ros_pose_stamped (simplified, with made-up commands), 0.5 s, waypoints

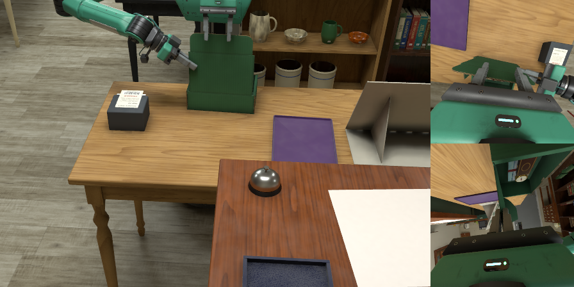R 572 9 175, -6 82 -57, -100 -8 -1, 5. L 589 94 291, 26 2 -97, 9 -100 0, 61. Base. Camera 2074 331 954, -80 -13 -58, -16 99 0
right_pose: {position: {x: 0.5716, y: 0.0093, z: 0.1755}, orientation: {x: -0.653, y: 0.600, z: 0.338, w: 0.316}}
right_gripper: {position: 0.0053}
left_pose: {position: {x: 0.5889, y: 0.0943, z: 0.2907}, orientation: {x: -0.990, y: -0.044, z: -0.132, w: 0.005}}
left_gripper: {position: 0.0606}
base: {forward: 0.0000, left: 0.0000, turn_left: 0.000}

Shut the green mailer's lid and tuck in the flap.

right_pose: {position: {x: 0.5716, y: 0.0093, z: 0.1756}, orientation: {x: -0.653, y: 0.601, z: 0.338, w: 0.315}}
right_gripper: {position: 0.0000}
left_pose: {position: {x: 0.5779, y: 0.0954, z: 0.2908}, orientation: {x: -0.990, y: -0.044, z: -0.132, w: 0.005}}
base: {forward: -0.0001, left: 0.0000, turn_left: 0.000}
